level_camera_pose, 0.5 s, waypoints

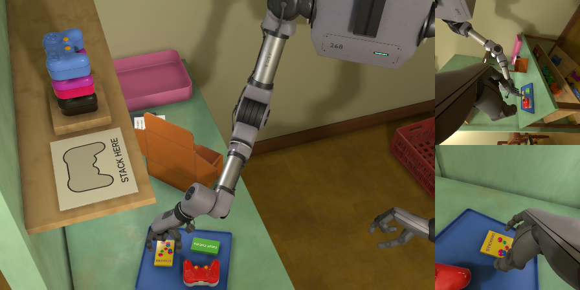R -155 1348 859, -2 97 -25, -99 2 16, 45, tips 15 5 125, 24 87 126, 5 43 74, -11 40 66, -27 37 60. L 421 1122 750, -72 67 -15, 43 27 -86, 17, tips 15 -24 124, 22 -68 126, 5 -43 74, -11 -40 66, -27 -37 60. Base. Camera 1382, 0 72 69, 100 -1 0
R461837465498597475401502516045t500500500i500500500m500500500r500500500l500500500 L605780437428567485543527414017t500500500i500500500m500500500r500500500l500500500 B500500500

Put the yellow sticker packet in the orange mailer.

R461841464498597475401502515045m500500501l500500501 L605780437428567485543527414016t500501500m500500501l500500501
